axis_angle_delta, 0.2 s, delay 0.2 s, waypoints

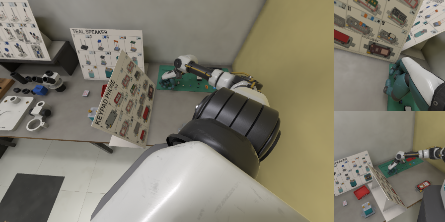R 382 -472 24, -10 20 -98, 95 32 -3, 5, tips 18 33 106, 18 62 108, 7 43 74, -10 40 66, -21 39 60. Base. Head -50 60. Camera 33 -58 684, 32 -38 -87, -76 -64 0

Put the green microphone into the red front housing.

position: 1.4 -3.0 -0.1; rotation: -0.06 0.08 1.00 9.6; gripper: 0.5; thumb: 0.0 -0.1 0.0; index: 0.0 0.1 0.0; middle: 0.0 0.0 -0.1; ring: 0.0 0.0 0.0; little: 0.0 0.0 0.0
base: 0.0 0.0 0.0
head: 0.0 -0.1
